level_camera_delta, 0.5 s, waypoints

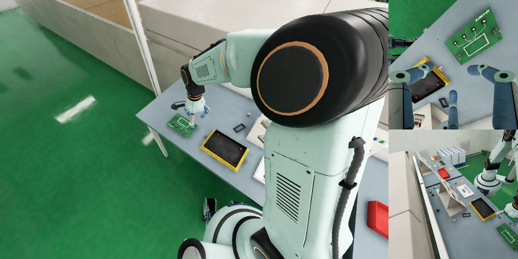R 3 530 383, 1 100 -1, 23 1 97, 69, tips 0 -50 147, 34 19 141, -34 19 141. Base. Camera 1520, 0 86 51, 100 0 0

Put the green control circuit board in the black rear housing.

R456562543501572500468t500520495i483491490m516491490 B500500500
